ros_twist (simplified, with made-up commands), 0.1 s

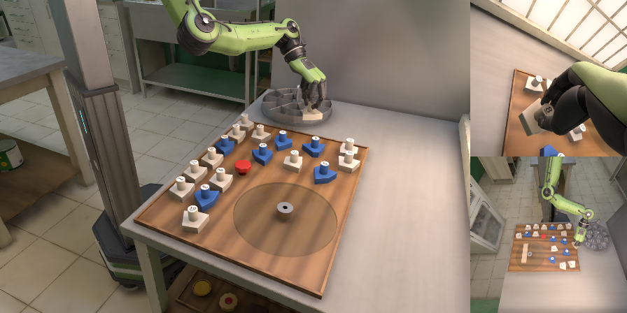R 394 -539 136, -2 -8 -100, 8 -99 8, 16, tips 15 32 124, 23 63 125, 7 62 125, -10 43 55. Base. Camera -347 -1161 568, 49 67 -56, 81 -59 -1

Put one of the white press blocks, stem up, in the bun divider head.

twist: {linear: {x: -0.007, y: -0.007, z: -0.003}, angular: {x: 0.00, y: 0.00, z: 0.00}}
gripper: {position: 0.000}
thumb: {thumb_x: 0.000, thumb_y: 0.000, thumb_z: 0.000}
index: {index_x: 0.000, index_y: 0.000, index_z: 0.000}
middle: {middle_x: 0.000, middle_y: 0.000, middle_z: 0.000}
ring: {ring_x: 0.000, ring_y: 0.000, ring_z: 0.000}
cmd_vel: {linear: {x: 0.000, y: 0.000}, angular: {z: 0.41}}
